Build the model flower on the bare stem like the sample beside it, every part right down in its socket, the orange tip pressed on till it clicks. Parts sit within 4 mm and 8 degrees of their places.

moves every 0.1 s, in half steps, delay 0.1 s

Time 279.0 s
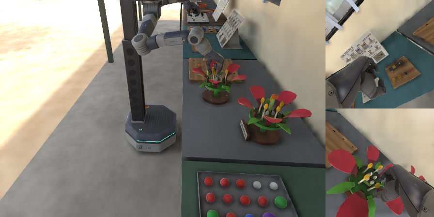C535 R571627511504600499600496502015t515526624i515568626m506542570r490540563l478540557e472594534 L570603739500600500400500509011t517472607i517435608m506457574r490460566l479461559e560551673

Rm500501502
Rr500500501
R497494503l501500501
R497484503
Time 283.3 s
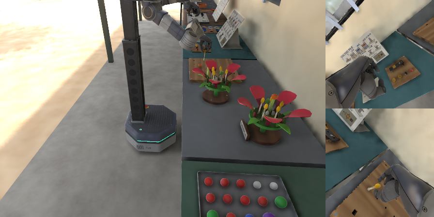C535 R584646647500600499598500517015t515526624i515568626m507544574r490540566l478539560e540600566 L570603740500600500400500509011t517472607i517435608m506457574r490460566l479461559e560551673

Rt500505500i501493500
Rt500505500i501493500
Rt500504500i501493500
Rt500505500i501492499
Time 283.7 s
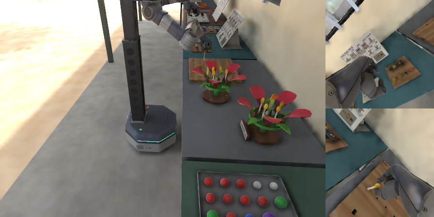C535 R583646647500600499598500517005t515532625i516559626m507544574r490540566l478539560e540600565 L570603740500600500400500509011t517472607i517435608m506457574r490460566l479461559e560551673

Rt501504499i501494498
Rt501509497i501491496m500500497r500500498l501501498
Rt501513495i502488495r500500497
R500498500m500500497l501501497
